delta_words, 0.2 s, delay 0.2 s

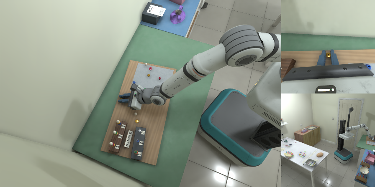R -140 874 345, -83 53 16, 19 0 98, 16. Camera 900, -4 92 39, 100 5 0

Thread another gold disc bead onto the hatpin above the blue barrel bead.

R right 6 up 37 near 12 close 16
